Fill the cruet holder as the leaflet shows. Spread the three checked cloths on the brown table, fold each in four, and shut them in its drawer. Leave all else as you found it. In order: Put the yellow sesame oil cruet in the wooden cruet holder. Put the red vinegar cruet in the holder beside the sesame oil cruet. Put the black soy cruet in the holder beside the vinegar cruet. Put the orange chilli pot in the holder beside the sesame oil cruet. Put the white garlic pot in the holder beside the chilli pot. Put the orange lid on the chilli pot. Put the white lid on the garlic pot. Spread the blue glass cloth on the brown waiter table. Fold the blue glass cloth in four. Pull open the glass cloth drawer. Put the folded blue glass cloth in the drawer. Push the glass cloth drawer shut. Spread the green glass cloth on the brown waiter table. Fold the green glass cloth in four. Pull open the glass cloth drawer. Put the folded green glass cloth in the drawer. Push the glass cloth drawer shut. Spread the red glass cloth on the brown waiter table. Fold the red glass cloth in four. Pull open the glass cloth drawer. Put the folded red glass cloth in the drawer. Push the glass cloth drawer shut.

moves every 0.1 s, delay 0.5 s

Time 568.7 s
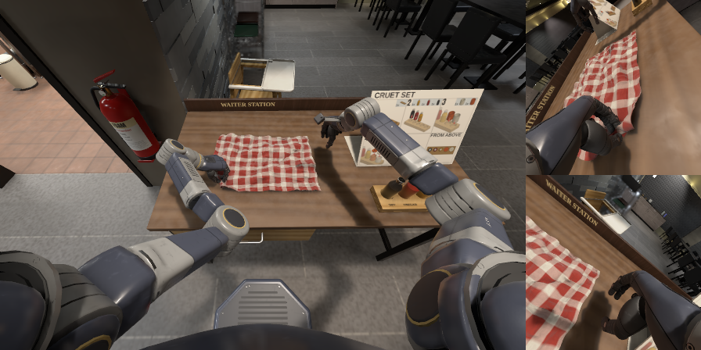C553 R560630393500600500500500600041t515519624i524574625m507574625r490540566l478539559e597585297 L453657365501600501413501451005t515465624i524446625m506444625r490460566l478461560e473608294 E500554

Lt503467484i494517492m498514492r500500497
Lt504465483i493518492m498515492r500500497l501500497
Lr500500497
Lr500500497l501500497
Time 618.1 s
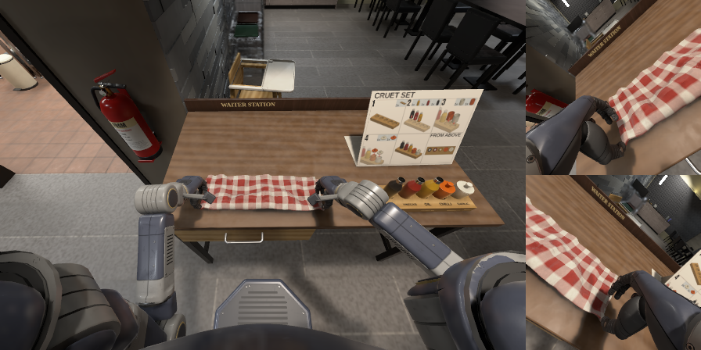C553 R547641334500600500493500600040t515519624i524575625m506575625r490540566l478539559e605604254 L442641335500600500494500400040t515481624i524426625m506425625r490460566l478461560e442630244 E500554

R488493500500485500500 L506491513500514500500
R487494500500485500500e506485515 L506492513500514500500
R487494500501485500500e506484515 L505492513500513500500
R488494500501485500500e504486514 L505492512501513500500
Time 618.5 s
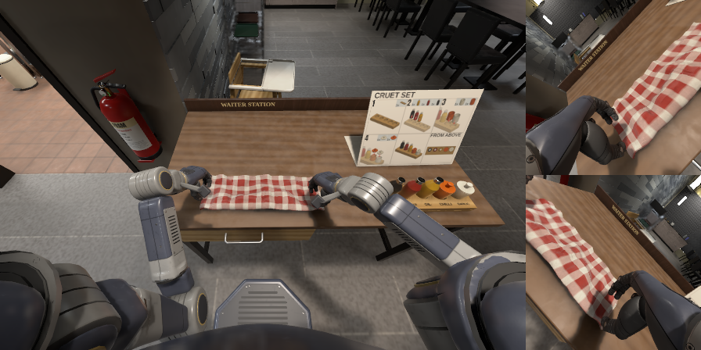C553 R542638334500600500473500596040t515519624i524575625m506575625r490540566l478539559e609599258 L445637340500600500477500403040t515481624i524426625m506425625r490460566l478461560e452630256 E500554

R490494499500487500500e502490513 L505492510501512500500
R491495499500489500500 L504493508500510500500
R493496500500492500500 L502495506500507500500
R496497500500495500500 L501497504500504500500
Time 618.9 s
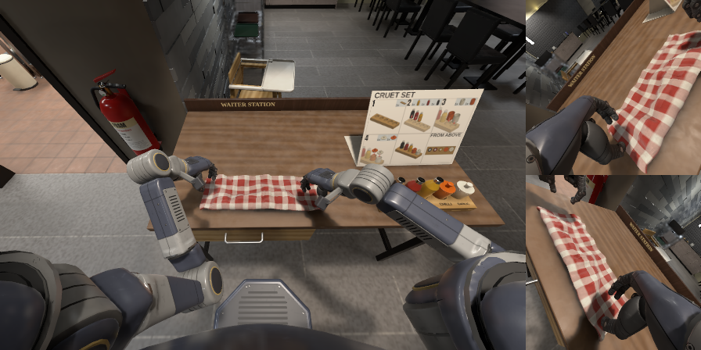C553 R536635334500600500448500585040t515519624i524575625m506575625r490540566l478539559e611592264 L448633347500600500454499411040t515481624i524426625m506425625r490460566l478461560e458626269 E500554

R498499499 L500499501500502499500
L500499499
hold
hold
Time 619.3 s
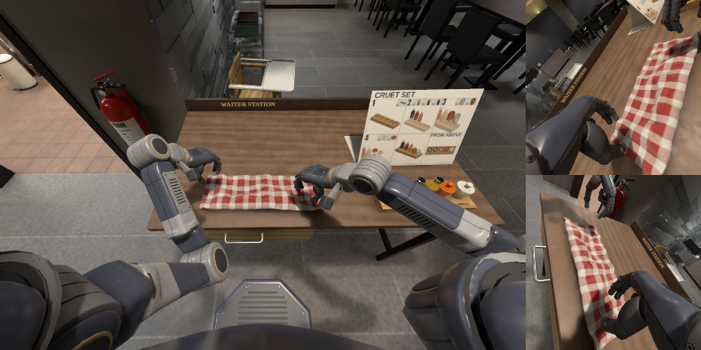C553 R532632334500600501432500573040t515519624i524575625m506575625r490540566l478539559e613587269 L450630352499600500439500421040t515481624i524426625m506425625r490460566l478461560e460622279 E500554

R496500499500498500500 L504501500500502500500
R491501499500495500500 L509502501500505500500
R486503499500492500500 L515504502500508500500
R483504499500491500500 L520505503500511500500
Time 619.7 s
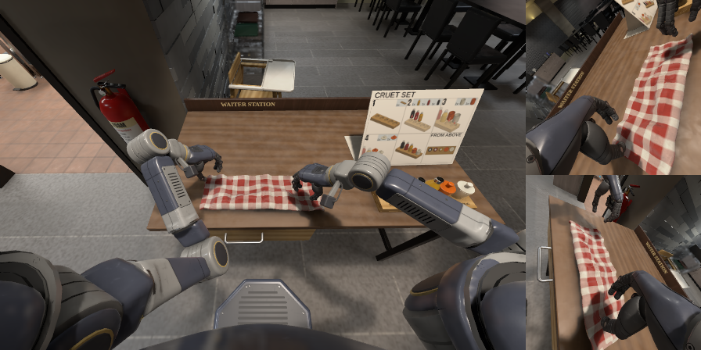C553 R531632335500600501429500570040t515519624i524575625m506575625r490540566l478539559e613586271 L451629353500600500435500424040t515481624i524426625m506425625r490460566l478461560e461621281 E500554

R479504498500489500500 L525505504501513500500
R477504499500487500500 L528506505501514500500
R476504499500486500500 L528506505500515500500
R476505499500487500500e488498523 L528506505500515500500e507494507
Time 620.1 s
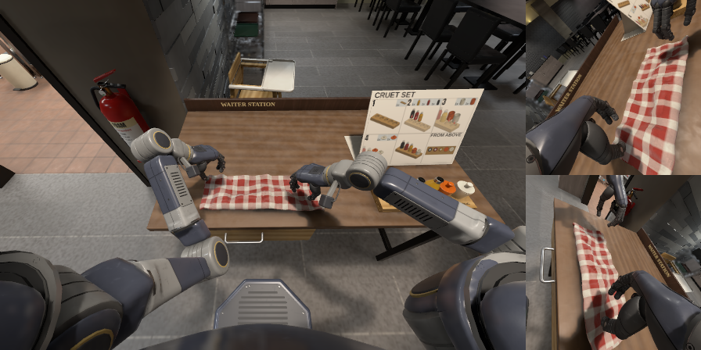C553 R528632335500600501425500566040t515519624i524575625m506575625r490540566l478539559e612586272 L454630354500600500432500427040t515481624i524426625m506425625r490460566l478461560e461621281 E500554

R475505499500487500500e487498523 L528507504500515500500e508493507
R476505499500487500500e485500522 L529506504500515500500
R476504499500487500500e484501520 L528506505501515499500
R476505499500487500500e483501520 L528506505501515499500
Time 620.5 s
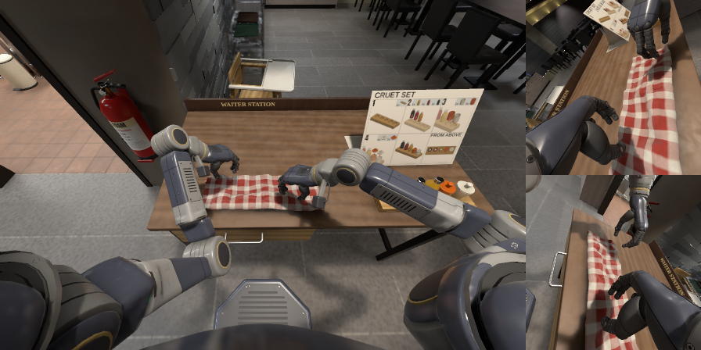C553 R519635335500600500414500552040t515519624i524575625m506575625r490540566l478539559e609587280 L465633356500600500418500442040t515481624i524426625m506425625r490460566l478461560e462621282 E500554

R477507498500486501500e482502518 L528507505500515500500
R479509499500487501500 L526510504500514500500
R483516499500490500500 L522516503501511500500
R486524498500494500500 L517523502500509500500
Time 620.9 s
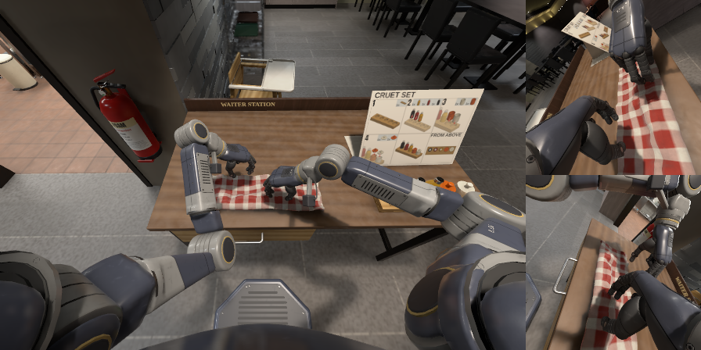C553 R509637335500600500406500533040t515519624i524575625m506575625r490540566l478539559e603586290 L478636358499600500407499463040t515481624i524426625m506425625r490460566l478461560e465618285 E500554

R490526498500496500500 L511527500500506499500
R494525499501497500500 L506527499501503499500
R497519499 L503521499501502500500
R498511499500499500500 L501512499
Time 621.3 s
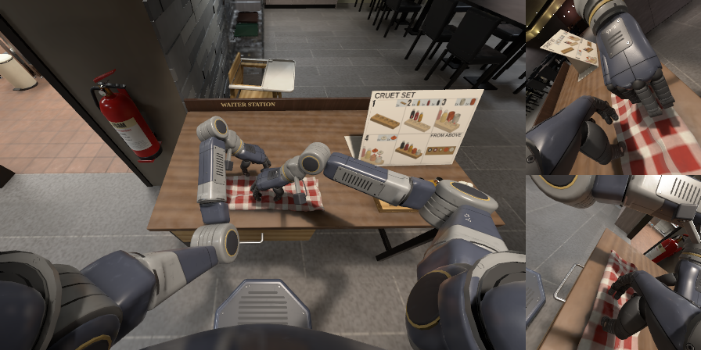C553 R499641335500600500401500514040t515519624i524575625m506575625r490540566l478539559e595587298 L490641360500600500401500484040t515481624i524426625m506425625r490460566l478461560e467615288 E500554

R499505499 L500505499
hold
L500500499
hold
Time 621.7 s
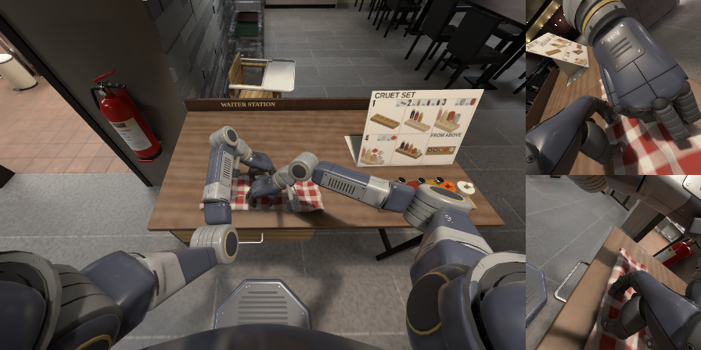C553 R496653334500600500400500508040t515519624i524575625m506575625r490540566l478539559e590593299 L495652361500600500400500492040t515481624i524426625m506425625r490460566l478461560e467615288 E500554

hold
R499500499 L499501499
R499501499 L499503499
R500502499 L499504499
R500502499 L499504499
L500504499
